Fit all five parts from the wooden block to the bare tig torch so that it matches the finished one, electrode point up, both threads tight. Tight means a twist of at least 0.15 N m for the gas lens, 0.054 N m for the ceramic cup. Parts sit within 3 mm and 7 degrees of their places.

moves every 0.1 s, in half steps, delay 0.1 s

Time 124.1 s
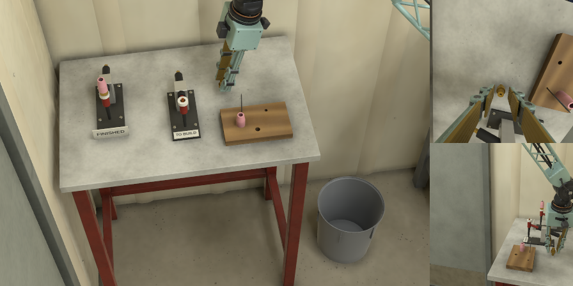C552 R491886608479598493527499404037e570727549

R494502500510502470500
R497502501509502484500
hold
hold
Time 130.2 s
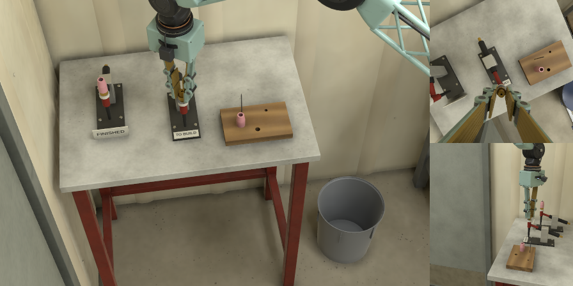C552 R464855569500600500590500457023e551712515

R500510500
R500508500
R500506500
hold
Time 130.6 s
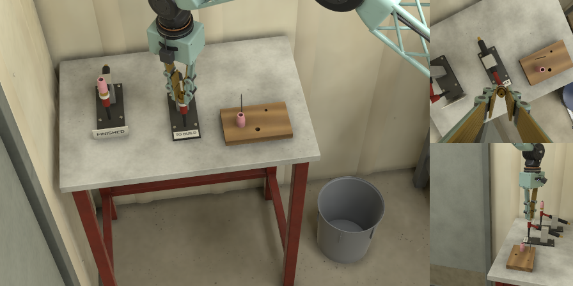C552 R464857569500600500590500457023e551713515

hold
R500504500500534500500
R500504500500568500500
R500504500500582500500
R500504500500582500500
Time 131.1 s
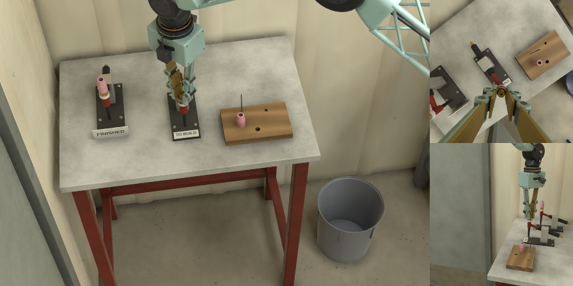C552 R464857569500600500577500436023e551713515

R500504500500584500500
R500504500500584500500
R500504500500582500500
R500504500500582500500
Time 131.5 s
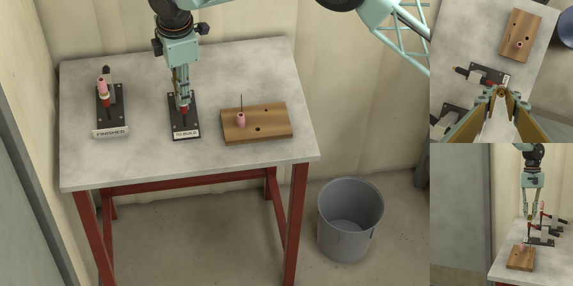C552 R464857569500600500525500403023e550713515

R500504500500582500500
R500504500500582500500
R500504500500582500500
R500504500500584500500
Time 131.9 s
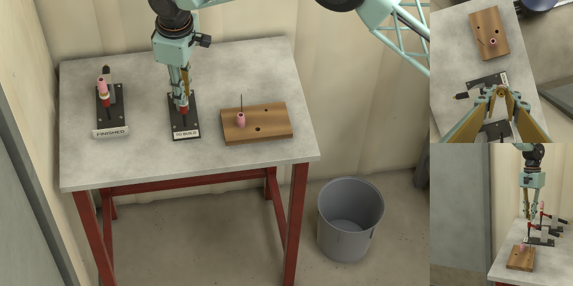C552 R464857569500600500465500406023e550713515

R500504500500582500500
R500502500500582500500
R500502500500582500500
R500502500500582500500
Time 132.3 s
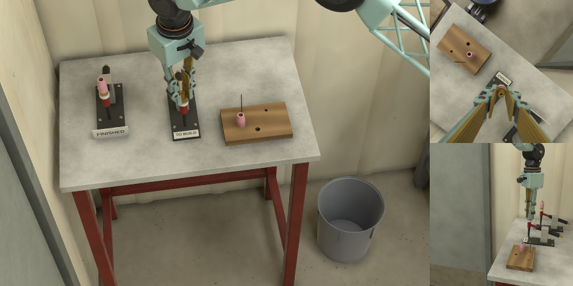C552 R464857569500600500417500444023e550713515

R502502501500582500500
R502502501500582500500
R500502500500582500500
R500502500500582500500
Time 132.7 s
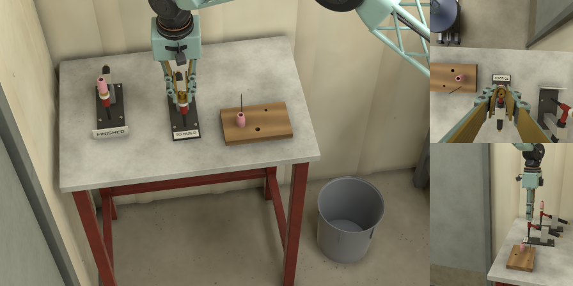C552 R464857569500600500400500503023e551713515

R500502500500582500500
R502502501500580500500
R502502501500580500500
R502502501500582500500
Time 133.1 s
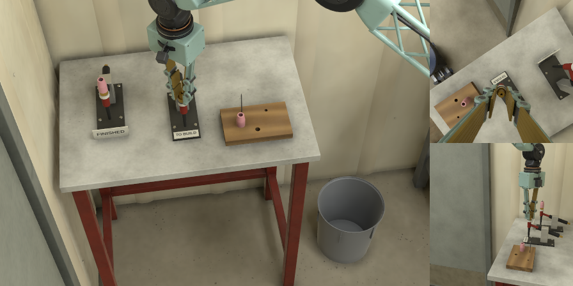C552 R464857569500600500421500561023e550713515

R500502500500582500500
R500502500500582500500
R500502500500582500500
R502500501500580500500
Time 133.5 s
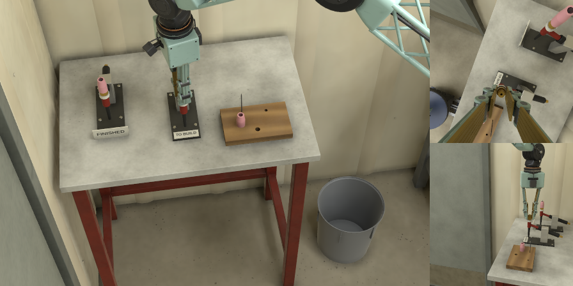C552 R464857569500600500471500596023e550713515

R502500501500580500500
R502500501500576500500
R500500500500548500500
hold
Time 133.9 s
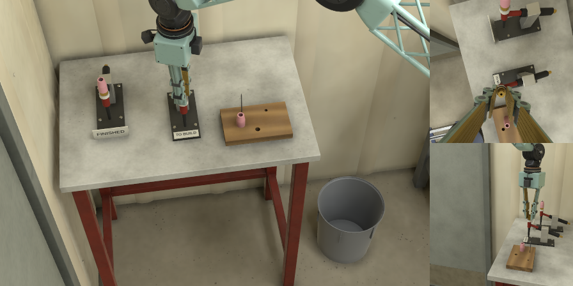C552 R464857569500600500530500596023e551713515

R500500500500502500500
hold
hold
R502500501500500500510
R502500501500500500509
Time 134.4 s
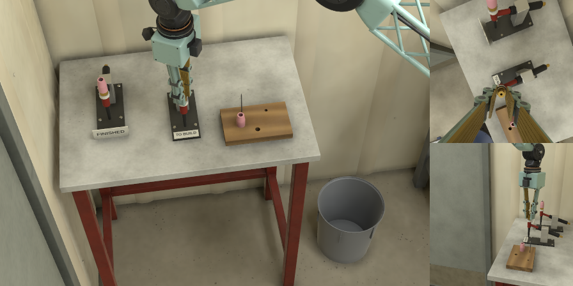C552 R464857569500600500537500593023e551713515

hold
R500500500
R498500499500494500500
R498500499500464500500
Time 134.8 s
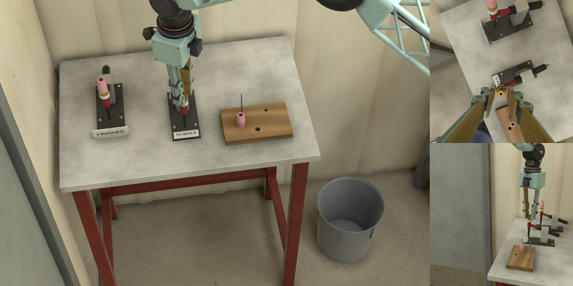C552 R464857569500600500536500593032e551713515

R500500500500434500500
R500500500500420500500
R500500500500418500500
R500500500500418500500
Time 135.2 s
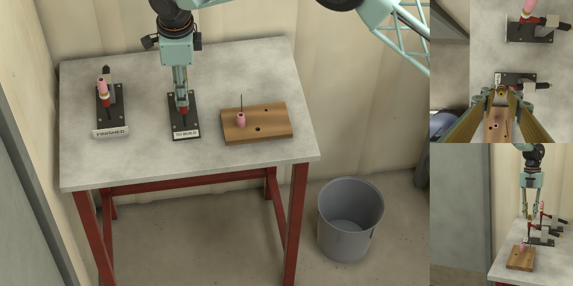C552 R464857569500600500489500599032e551713515

R500500500500416500500
R500500500500418500500
R500502500500418500500
R500502500500418500500
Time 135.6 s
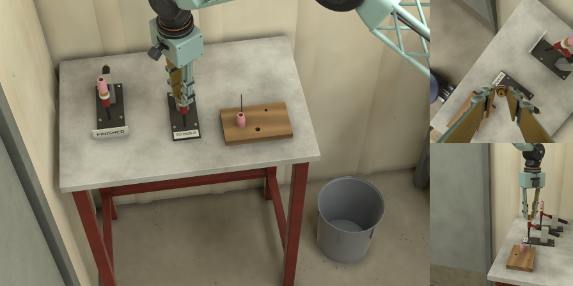C552 R464857569500600500433500574032e551713515

R500500500500418500500
R500498500500418500500
R500500500500418500500
R500500500500418500500
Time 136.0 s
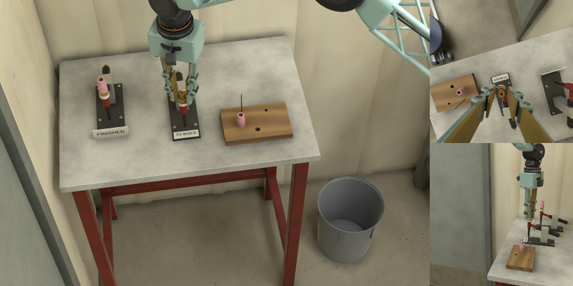C552 R464857569500600500402500520032e551713515

R500500500500418500500
R500500500500418500500
R500500500500418500500
R500500500500418500500
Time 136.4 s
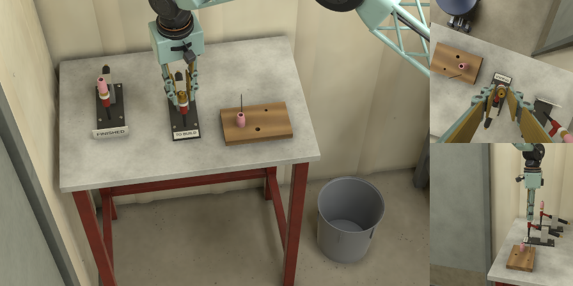C552 R464857569500600500409500459032e551713515

R500500500500418500500
R500500500500418500500
R500500500500416500500
R500500500500418500500
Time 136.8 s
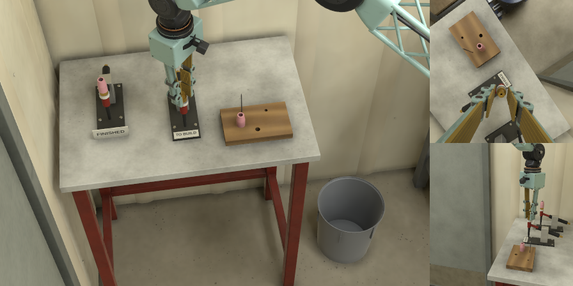C552 R464857569500600500450500413032e550713515

R500500500500418500500
R500500500500418500500
R500500500500418500500
R500500500500418500500
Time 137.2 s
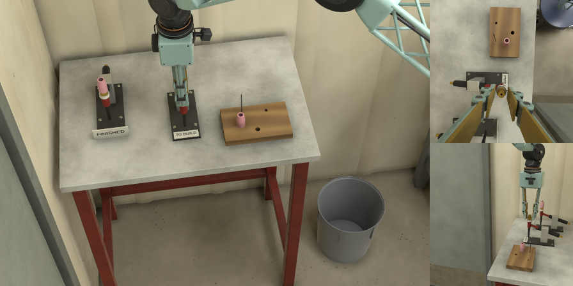C552 R464857569500600500510500401032e550713515

R500502500500418500500
R500500500500418500500
R500500500500418500500
R500500500500418500500
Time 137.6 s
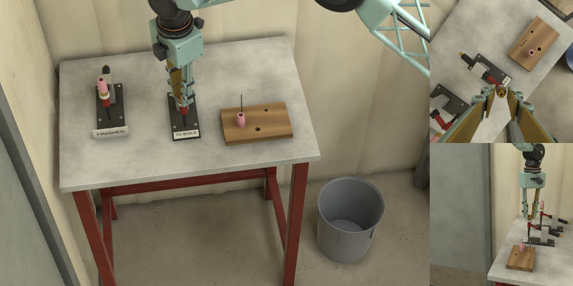C552 R464857569500600500567500426032e550713515

R500500500500418500500
R500500500499418502500
R500500500499418502500
R500498500500418500500
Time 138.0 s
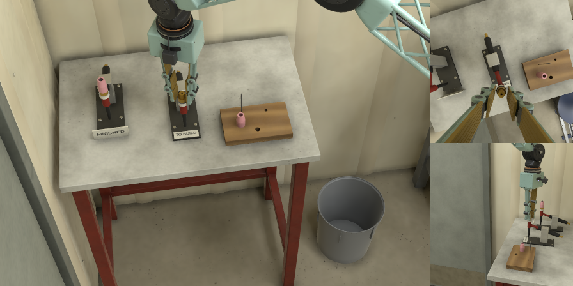C552 R464857569500600500598500479032e550713515

R500500500500418500500
R500502500500422500500
R502500501500452500500
R500498500500484500500
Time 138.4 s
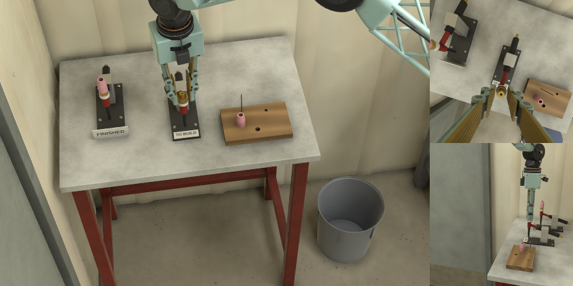C552 R464857569500600500593500536032e550713515

hold
R500500500500502500484
hold
hold
